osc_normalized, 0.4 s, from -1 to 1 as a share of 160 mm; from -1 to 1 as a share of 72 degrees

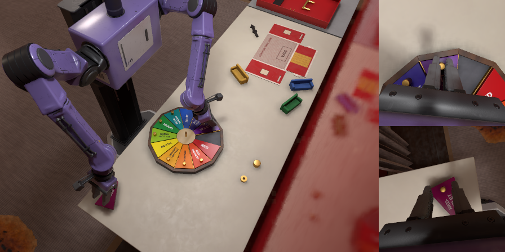R 324 -533 74, -2 -40 -91, -100 4 0, 38. L 507 -12 51, 35 29 -89, 63 -77 0, 12. Base. Camera 755 -627 1029, -28 47 -84, 85 52 0

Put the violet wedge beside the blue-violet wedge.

[-0.001, -0.002, -0.178, -0.006, -0.004, 0.007, 0.20, 0.002, 0.000, 0.001, 0.000, -0.001, 0.007, 0.28, 0.000, 0.000, 0.000]
